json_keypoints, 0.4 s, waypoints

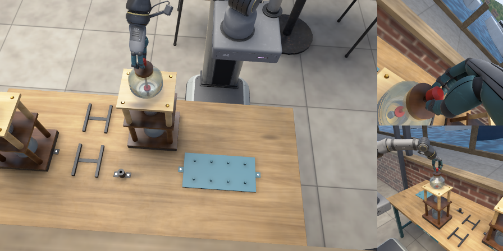R 460 -332 483, 1 3 -100, 99 -17 1, 16, tips 12 24 105, 18 54 106, 3 52 105. Base. Camera 1024 -179 1206, -45 0 -90, -6 100 3
{"arm": {"points": [459.1, -335.4, 602.9, 442.5, -328.6, 482.8, 478.4, -334.9, 483.1], "thumb": [11.8, 24.0, 104.8], "index": [18.1, 54.4, 105.5], "middle": [3.1, 51.7, 104.9]}, "base": [0.0, 0.0, 0.000]}

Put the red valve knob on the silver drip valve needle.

{"arm": {"points": [459.7, -335.0, 618.4, 435.3, -326.9, 498.4, 486.6, -335.8, 498.6], "thumb": [12.7, 16.1, 104.8], "index": [18.1, 62.5, 105.6], "middle": [3.0, 62.0, 104.9]}, "base": [0.0, 0.1, 0.000]}
